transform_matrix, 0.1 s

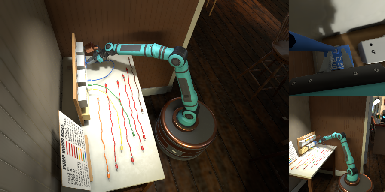R 861 -532 88, 84 -7 -54, 8 100 0, 26. Camera 908 648 1229, -28 -52 -81, -94 31 12
matrix: -0.543 0.084 0.836 0.861 0.047 0.996 -0.069 -0.532 -0.839 0.002 -0.545 0.088; gripper: 0.026

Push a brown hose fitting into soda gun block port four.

matrix: -0.543 0.093 0.834 0.840 0.053 0.996 -0.076 -0.531 -0.838 0.003 -0.546 0.102
